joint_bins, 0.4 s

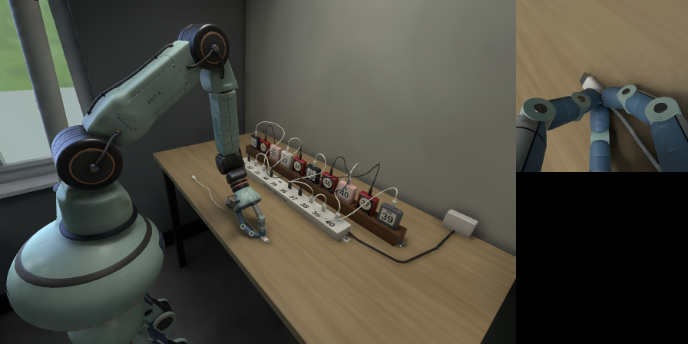R joints -4 44 126 -83 46 -7, 368 -151 14, 2 -71 -71, -1 71 -71, 4, tips 0 -11 147, 10 3 146, -9 3 146. Torso joints 314. Base. Camera -3 -620 556, 53 70 -48, 81 -59 3

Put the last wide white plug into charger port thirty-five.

128 129 127 128 128 128 0 128 135 125 120 123 124 136 123 124 128 128 128 128
